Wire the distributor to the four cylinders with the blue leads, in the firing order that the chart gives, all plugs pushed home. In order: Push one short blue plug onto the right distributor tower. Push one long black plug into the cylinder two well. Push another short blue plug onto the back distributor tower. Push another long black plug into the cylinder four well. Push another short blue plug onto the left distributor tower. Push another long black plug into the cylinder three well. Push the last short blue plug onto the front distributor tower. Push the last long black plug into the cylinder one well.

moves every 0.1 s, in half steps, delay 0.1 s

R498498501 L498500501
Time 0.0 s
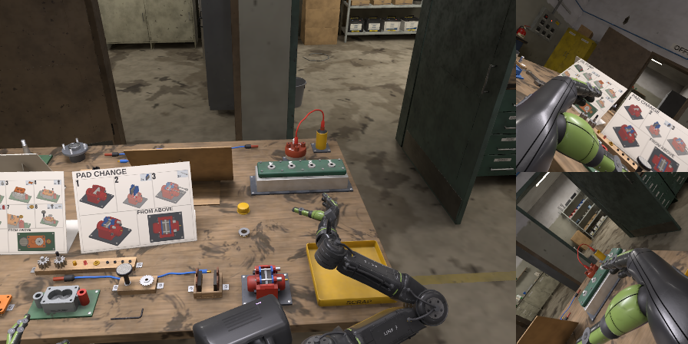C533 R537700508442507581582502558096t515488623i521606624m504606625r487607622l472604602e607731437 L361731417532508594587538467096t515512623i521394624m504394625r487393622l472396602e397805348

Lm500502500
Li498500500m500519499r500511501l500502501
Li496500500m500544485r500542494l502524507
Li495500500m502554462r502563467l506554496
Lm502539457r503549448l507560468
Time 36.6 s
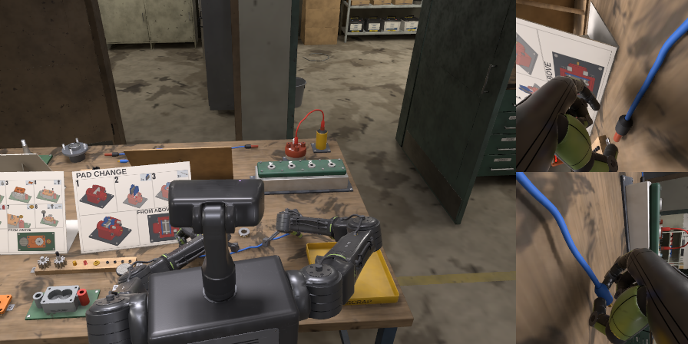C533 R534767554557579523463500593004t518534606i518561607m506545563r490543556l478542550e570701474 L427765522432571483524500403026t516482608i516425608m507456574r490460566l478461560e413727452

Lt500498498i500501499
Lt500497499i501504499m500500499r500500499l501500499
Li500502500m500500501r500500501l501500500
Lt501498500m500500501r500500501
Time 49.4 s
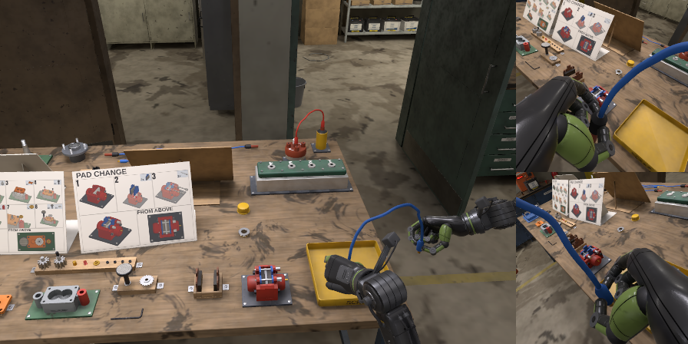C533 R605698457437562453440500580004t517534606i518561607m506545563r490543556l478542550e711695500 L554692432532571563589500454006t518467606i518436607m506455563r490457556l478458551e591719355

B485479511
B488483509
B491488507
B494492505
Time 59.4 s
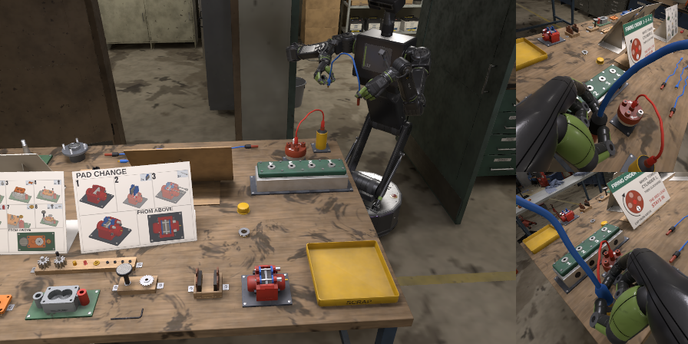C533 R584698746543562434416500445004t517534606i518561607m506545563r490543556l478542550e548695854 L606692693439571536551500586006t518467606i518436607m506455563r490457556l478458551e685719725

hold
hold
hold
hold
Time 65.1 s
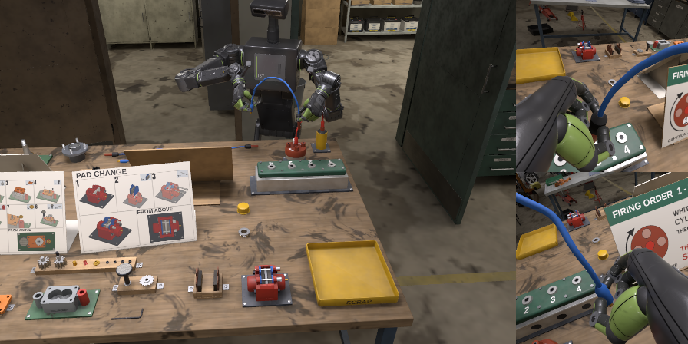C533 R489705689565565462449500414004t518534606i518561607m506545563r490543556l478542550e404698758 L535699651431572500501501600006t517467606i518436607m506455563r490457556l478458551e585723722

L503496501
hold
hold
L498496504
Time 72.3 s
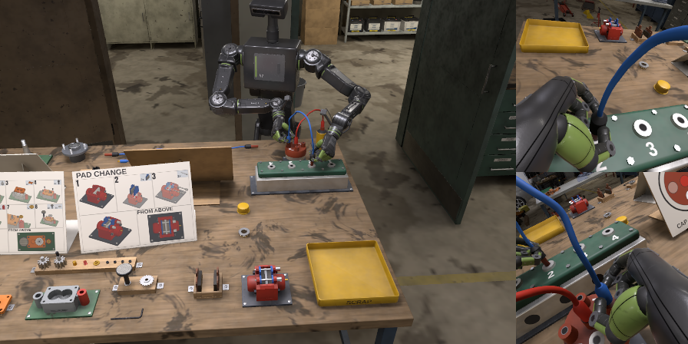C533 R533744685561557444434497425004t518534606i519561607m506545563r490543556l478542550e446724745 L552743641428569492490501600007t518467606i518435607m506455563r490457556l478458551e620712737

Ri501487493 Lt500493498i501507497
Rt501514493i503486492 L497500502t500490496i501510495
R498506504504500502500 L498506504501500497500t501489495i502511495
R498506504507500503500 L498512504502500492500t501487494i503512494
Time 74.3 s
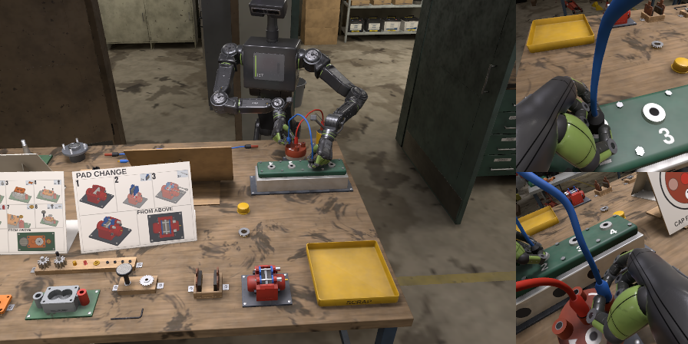C533 R533747685558563448434498425003t522536604i519562606m506545563r490543556l478542550e448723745 L552751641445583492490503599006t521466604i518437606m506454562r490457556l478458551e616713734

R497510502 L505514504
R497500502 L504500502e503488498
R497492502 L504490502
R497492502 L504490502
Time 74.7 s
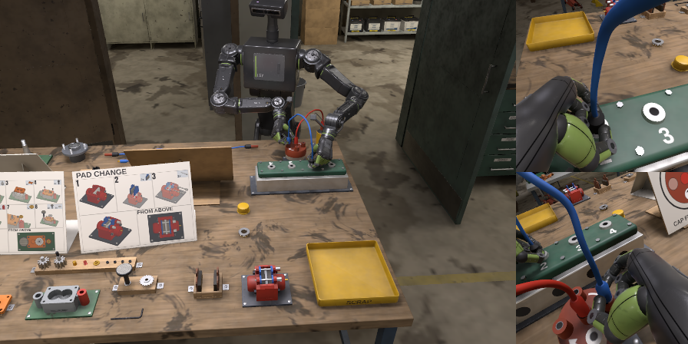C533 R533747685557565450434500425003t520536605i519561607m506545563r490543556l478542550e448722744 L552750641445584495490500600005t520466605i518437607m506455563r490457556l478458551e617711733

R497494502 Lt500486493i503513493
L504492502
hold
hold
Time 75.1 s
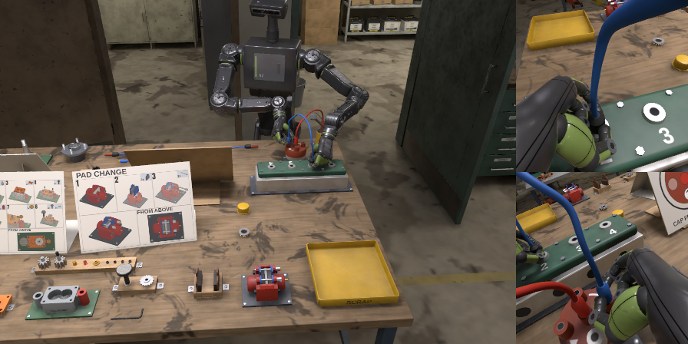C533 R533747685557565449434500425003t519536605i518561608m506545563r490543556l478542550e448722744 L552750641446584495490500599005t520466606i519437608m506455563r490457556l478458551e617711734

Rt501510495i502489494 Lt500490495i501510494
Rt500504498i500496498 Lt500497498i500504498
Rt500499500i500501500 Lt500501500i500499500
Rt500497500i500503500 Lt500504502i500497500
Rt500495500i500505500 Lt500505501i500495500
Rt498494501i499505500m500499505r500498504l501498502 Lt498506499i499494499m500501505r500502504l500502503
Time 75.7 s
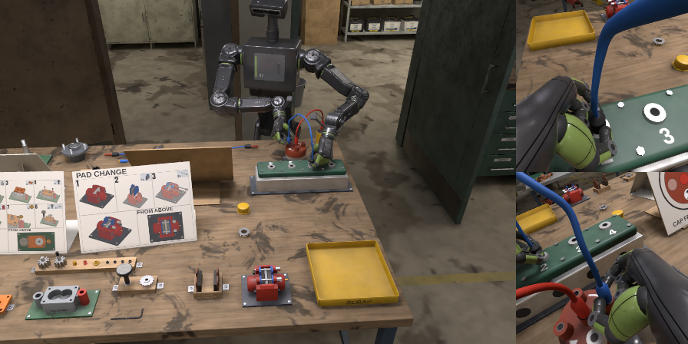C533 R533746685557564449434500425007t520532606i518564608m506545563r490543556l478542550e448722744 L552750641446584495490500599010t520469607i519434608m506455563r490457556l478458551e617711734

Rt498495501i499503500m500499506r500499504l501498505 Lt497506500i498497500m500502507r500501504l500501503
Rm500500506r500498507l500499504 Lt498504500m500502508r500502507l501502505
R498496504m500500506l500499506 L498496504m500500506l501501503
R492492510m500500505r500500503 L508492505r500500503
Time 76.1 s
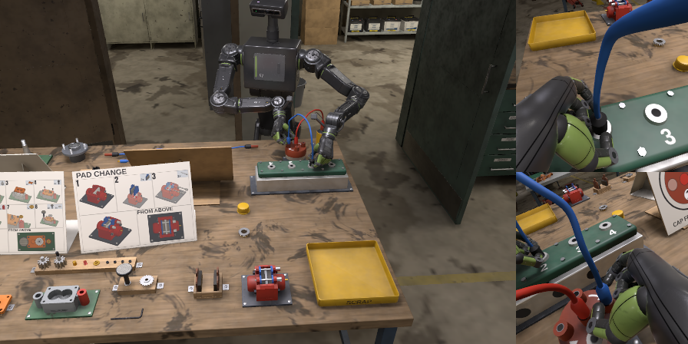C533 R533746685557564449434500425014t518527606i517567608m506544569r490541562l479540555e448722744 L553749641446584495490500599017t518476607i517430608m506457571r490460562l478460555e617711734

R482486516r500500502 L520484506t499500500m500500503r500500502l500500502
R471476526m500500502r500500502l500500502 L533474507m500500502r500500502
R466466532e467488500 L540464507m500500501l500500502
R464452533r500500501e465480497 L545450507r500500501
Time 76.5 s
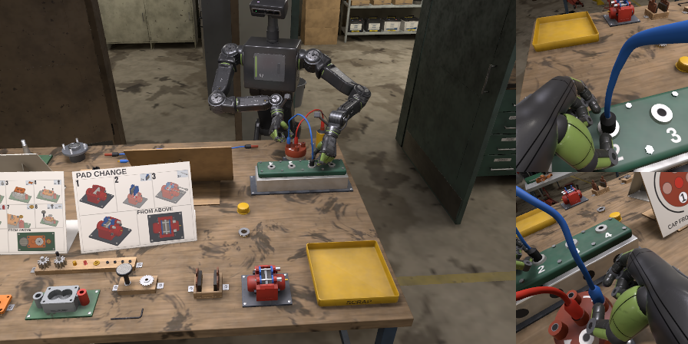C533 R527742690557564449434500425014t518527606i517568608m506544574r490541565l478539560e442721745 L560745642446584495490500599017t517476607i517430608m506457574r490460565l478460558e621708736

R461444532e467476497 L544442509r500500501l501500501
R450446525502496503500e456472502 L531432518501502497500
R435454518505492508500e438466507 L514424529501506494500
R417468508509488513500e421462518 L496422541500508493500l500501501
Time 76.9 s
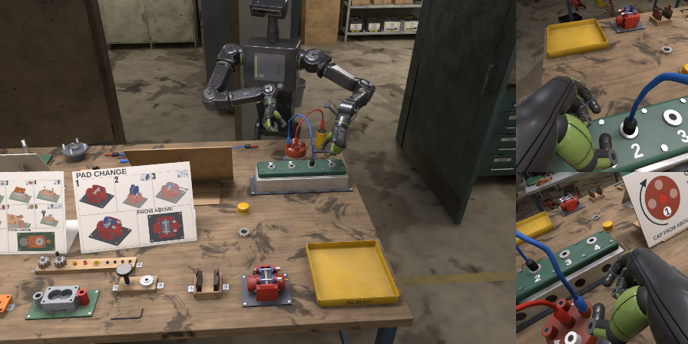C533 R519732695557566451435499424014t518527606i517568608m506544574r490541566l478539560e431715745 L567733644447584495491500600017t517476607i517430608m506457574r490460566l479460559e626702739

R401484502512486518500e407456529 L480420551501510490500
R392492498511484521500 L472420552500510488500
R392494498511482521500 L469420551500512488500
R391494497512480523500 L466420551501512487500
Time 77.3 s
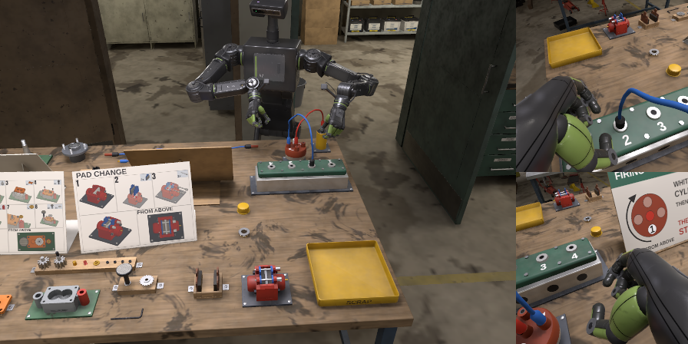C533 R497729695551577463444497417014t518527606i517568608m506544574r490541566l478539560e411706754 L563716654453588498497501600017t517476607i517430608m506457574r490460566l478461560e628696740

R394494497514482522500e423448557 L462422548501510487500
R394494497513482520500 L456426545500510488500
R392496498511482521500 L448430545500512488500
R391496497512482523500 L439434546500512488500
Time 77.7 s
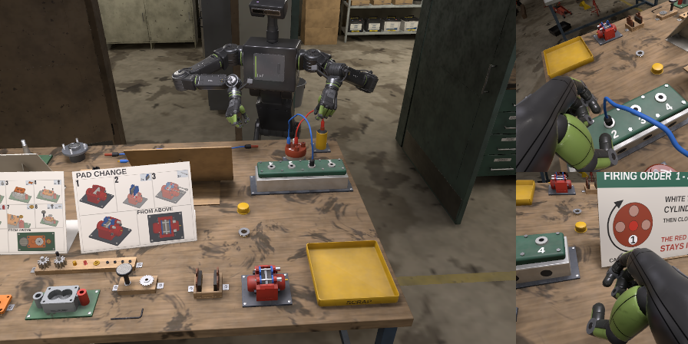C533 R474729695542588478457498410014t518527606i517568608m506544574r490541566l478539560e395696768 L555700665461592502505500600017t517476607i517430608m506457574r490460566l478461560e624691734

R396496498511484521500 L434442545501510490500
R413496499509486518500 L441456538501510490500e463470465
R438496500506490513500 L456470528500508493500e472476475
R469496501504494507500 L478484517e484488486
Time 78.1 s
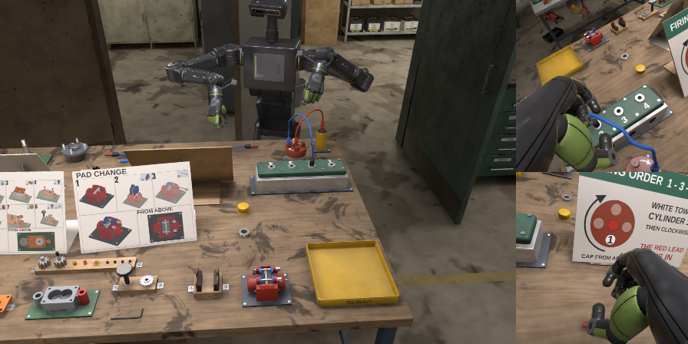C533 R451728694530595489469499405014t518527606i517568608m506544574r490541566l478539560e389691777 L541688674469595504513500599017t517476607i517430608m506457574r490460566l478461560e616685726

R492500503 Le491500494
L504498502500500500500
hold
hold
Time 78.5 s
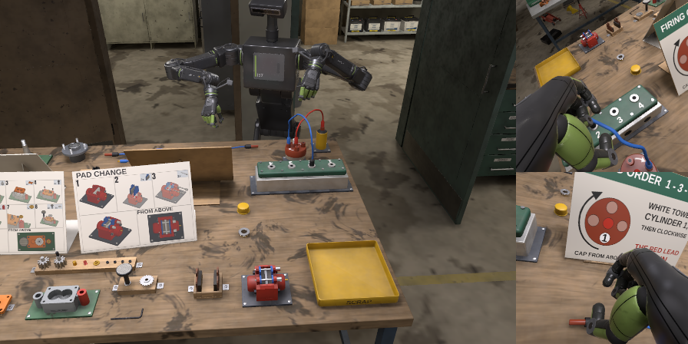C533 R450728694530595491470500405014t518527606i517568608m506544574r490541566l478539560e389690777 L540688674469595504514500599017t517476607i517430608m506457574r490460566l478461560e616685726

hold
R502498503
hold
hold
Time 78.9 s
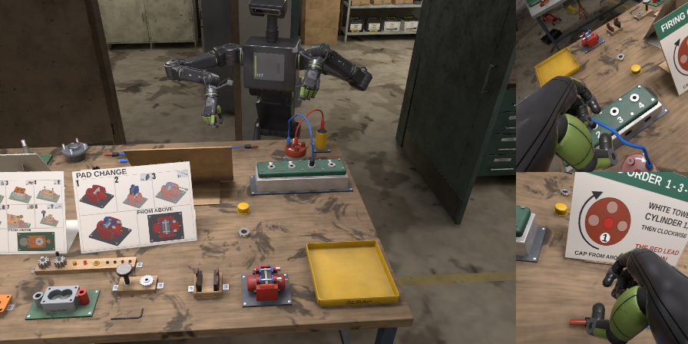C533 R451728695530595491470500405014t518527606i517568608m506544574r490541566l478539560e389691777 L540688674469595505514500599017t517476607i517430608m506457574r490460566l478461560e616685726

R501500502
hold
hold
B500498500
B499492503
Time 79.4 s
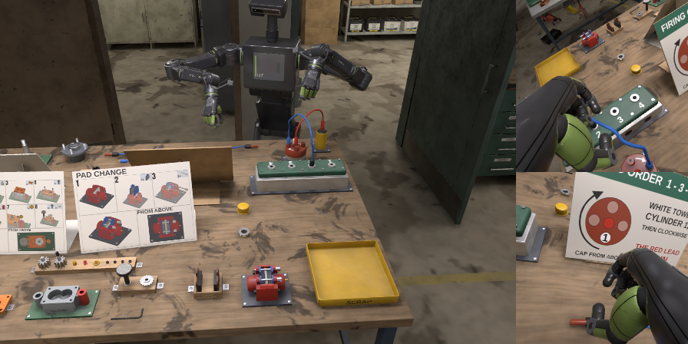C533 R451729694530595491470500405014t518527606i517568608m506544574r490541566l478539560e389691777 L540688674469595505514500599017t517476607i517430608m506457574r490460566l478461560e615685726

L498498504 B497484507
B495475511
B494466513
B492459517
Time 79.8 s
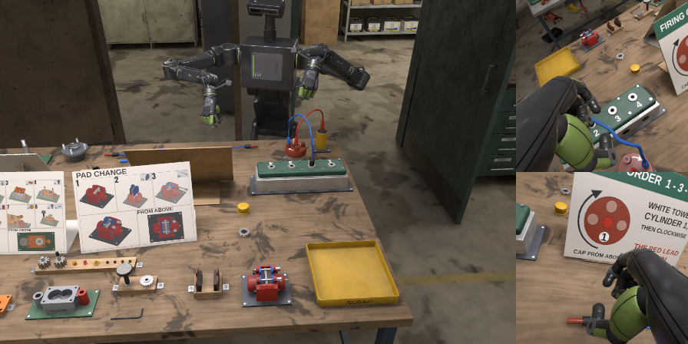C533 R447729696530595492472500404014t518527606i517568608m506544574r490541566l478539560e380691778 L537689678469595504511500599017t517476607i517430608m506457574r490460566l478461560e608685733

B491453519
B491447522
B490443524
B490439526
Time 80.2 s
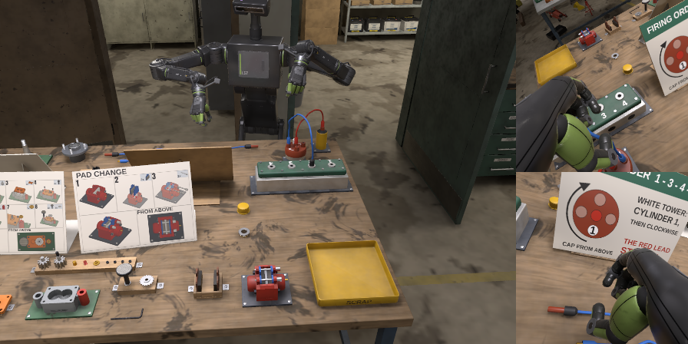C533 R431729701530595494479500402014t518527606i517568608m506544574r490541566l478539560e362691778 L522688689469595502504500600017t517476607i517430608m506457574r490460566l478461560e592685748

B489437526
B489435527
B489435527
B489436526
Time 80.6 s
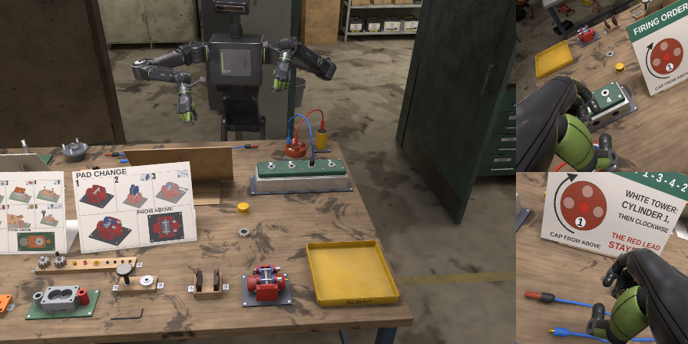C533 R416729705531595496486500401014t518527606i517568608m506544574r490541566l478539560e338691775 L508688699469595499497500600017t517476607i517430608m506457574r490460566l478461560e570685765

B490439525
B490443524
B491448522
B492453520
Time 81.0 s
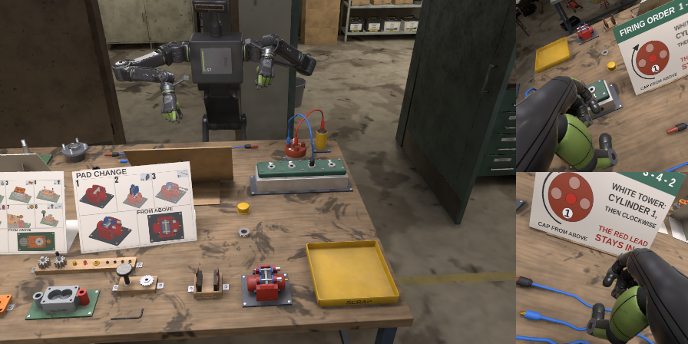C533 R399729707531595498493500400014t518527606i517568608m506544574r490541566l478539560e318691772 L491688709470595497489500599017t517476607i517430608m506457574r490460566l478461560e550685779

B493459517
B494466514
B495474511
B496483507
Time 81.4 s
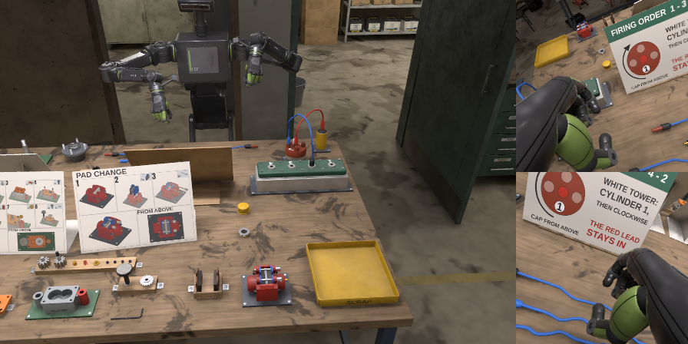C533 R387729708531595500498500400014t518527606i517568608m506544574r490541566l478539560e305691769 L479688715470595495484500599017t517476607i517430608m506457574r490460566l478461560e537685786

B498492503
hold
hold
hold
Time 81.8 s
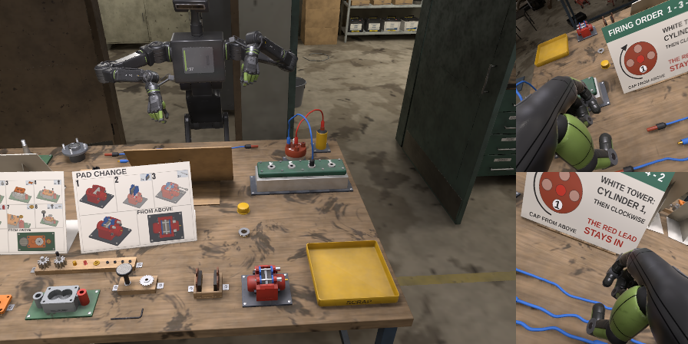C533 R387729708531595500499500400014t518527606i517568608m506544574r490541566l478539560e304691769 L478688715470595495484500599017t517476607i517430608m506457574r490460566l478461560e535685787

hold
hold
hold
hold
